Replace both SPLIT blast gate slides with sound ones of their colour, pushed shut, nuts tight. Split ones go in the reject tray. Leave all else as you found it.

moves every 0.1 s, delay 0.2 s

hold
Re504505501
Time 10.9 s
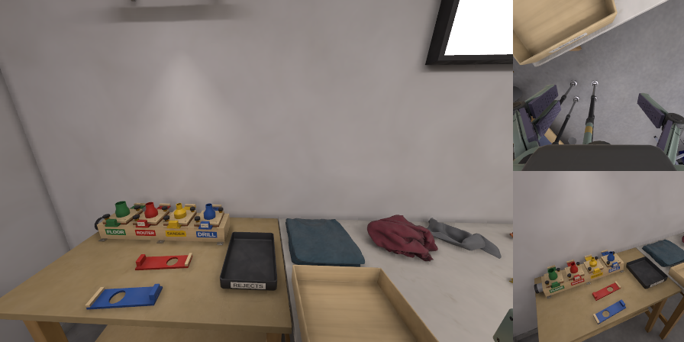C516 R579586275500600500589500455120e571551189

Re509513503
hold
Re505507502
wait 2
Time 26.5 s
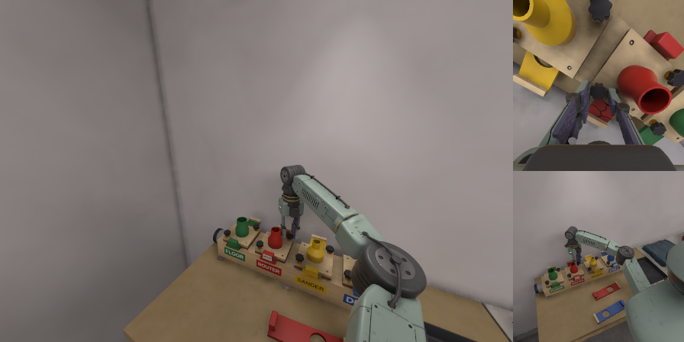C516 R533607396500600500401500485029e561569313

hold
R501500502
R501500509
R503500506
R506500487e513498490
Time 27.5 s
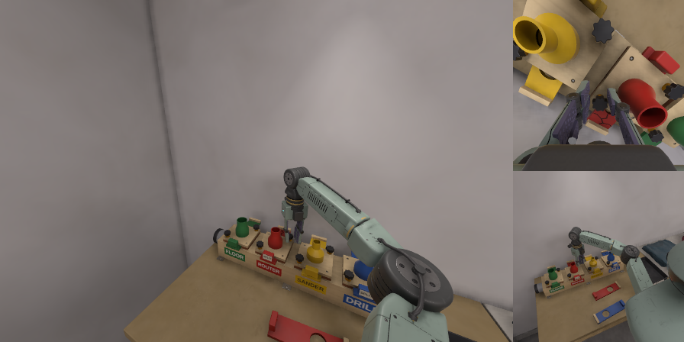C516 R535607390500600501401500486029e567569309

R500500522
R507500504
R510500480e522500483
R506500469e529500477
R499500477
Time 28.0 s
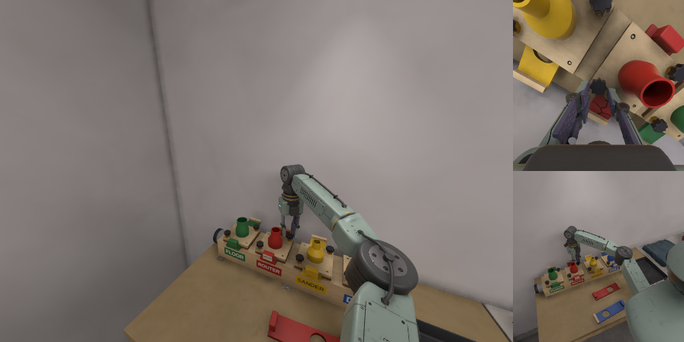C516 R534607398500600500401500485029e559569314

R492500497
R489501520
R492501528
R498501513
R502501497500507501503
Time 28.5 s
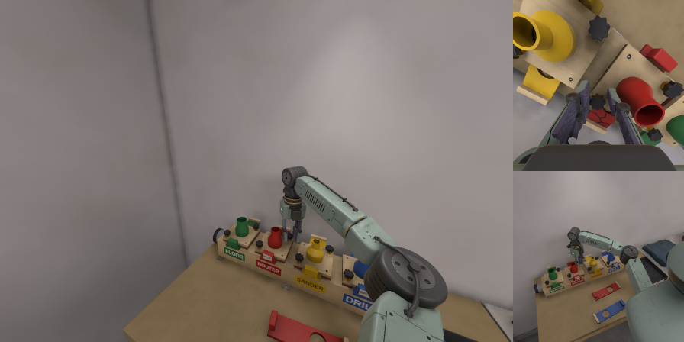C516 R533607393500600500401500486030e564568311

R503501493500526501500e508498494
R502501497500544500500e504496496
R500500500500552500500
R500501500500552500500
R500500500500552500500e500497499
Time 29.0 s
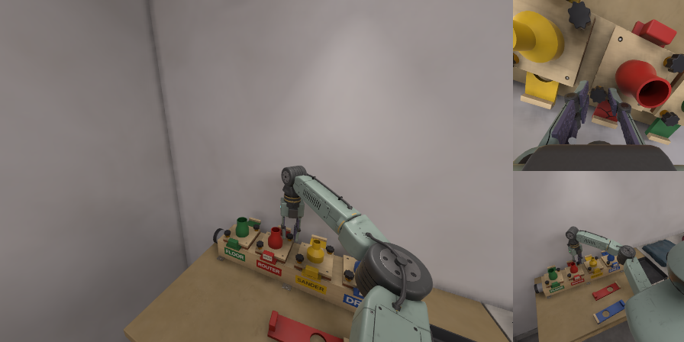C516 R534607395500600500402500518033e562568312

R500500500500552500500
R500499500500553500500e500495498
R500500500500553500500
R500500500500552500500
R500500500500545500490e500497499
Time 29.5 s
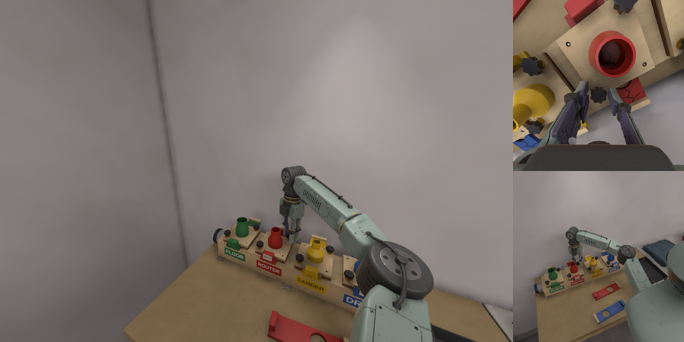C516 R534607395500600500455500590033e562567312

R500500500500527500500
R500499500500504500500
R500500500500476500500
R500499500500456500500e500502501
R500499500500448500500
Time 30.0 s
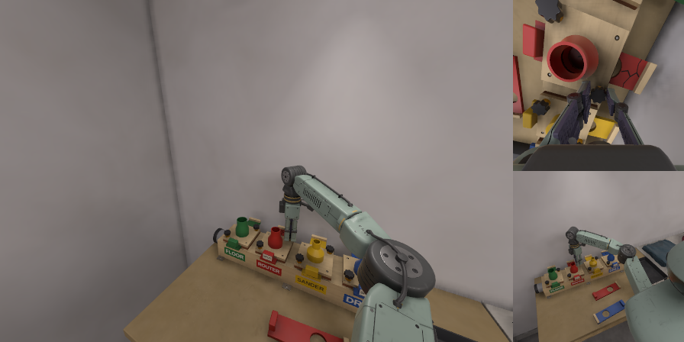C516 R534607395500600500513500599026e562566312

R500499500500447500497e500501500
R500498500500447500500
R500498500500447500500
R500498500500446500500e500501499
R500498500500447500500
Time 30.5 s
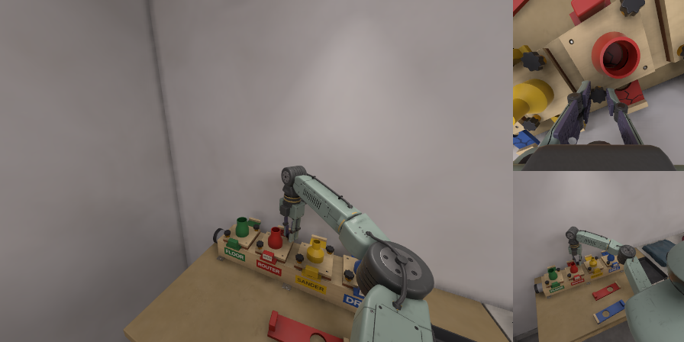C516 R534607395500600500427500568025e562568312

R500497500500447500500
R500497500500455500500e500500499
R500497500501473500500
hold
hold
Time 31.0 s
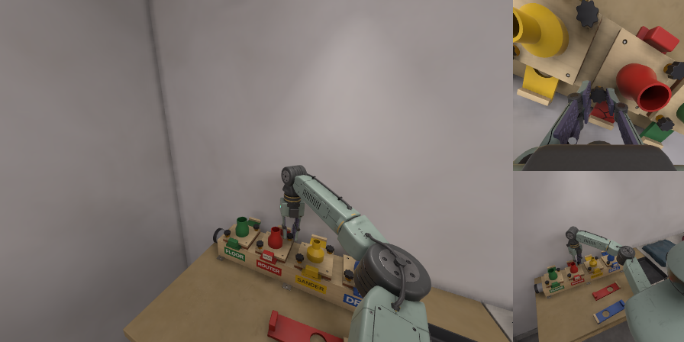C516 R534607395500600499400500493025e562569312

R500499500500502500508
R500500500500507500500
R500501500500525500500
R500502500500544500500e500498500
R500501500500554500500
